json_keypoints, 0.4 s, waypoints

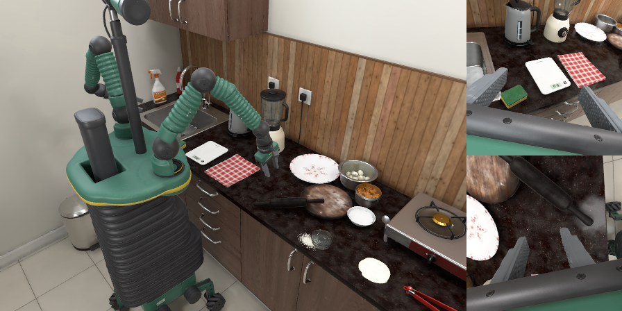R 479 -386 1077, 31 2 -95, -95 -6 -31, 50. L 223 391 1208, 77 -41 -49, -47 -88 0, 110. Base. Camera -444 -1274 2016, 51 65 -56, 78 -63 -2
{"right": {"points": [441.6, -388.4, 1191.3, 511.9, -383.8, 1088.0, 445.6, -388.1, 1066.4]}, "left": {"points": [130.7, 439.8, 1266.8, 192.3, 333.2, 1207.9, 253.5, 447.9, 1207.9]}, "base": [0.0, 0.0, 0.000]}

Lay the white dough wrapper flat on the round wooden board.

{"right": {"points": [441.8, -389.0, 1190.9, 512.0, -384.3, 1087.7, 445.8, -388.6, 1066.0]}, "left": {"points": [131.0, 439.2, 1266.9, 192.6, 332.6, 1208.1, 253.8, 447.4, 1208.0]}, "base": [-3.5, -131.3, 0.000]}
